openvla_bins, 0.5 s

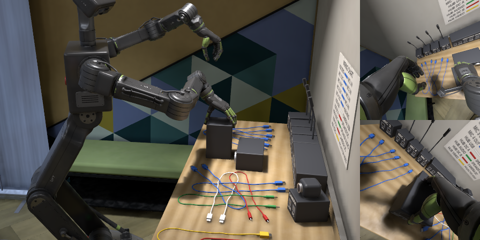R 174 14 1824, -1 94 35, 99 5 -11, 96, tips 16 -13 122, 20 110 120, 3 108 125, -13 108 121, -28 106 101. L 140 -275 1843, 0 94 35, -98 7 -17, 20, tips 15 -29 125, 21 -64 125, 4 -64 125, -12 -65 122, -28 -67 109. Base. Camera 794, 0 -94 -35

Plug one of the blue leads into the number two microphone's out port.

125 114 146 128 95 115 245 127 127 128 128 127 128 128 128 128 128 128 128 127 127 129 129 129 128 128 128 128 54 128 128 128 128 128 128 128 128 128 128 128 128 128 128 128 128 128 128
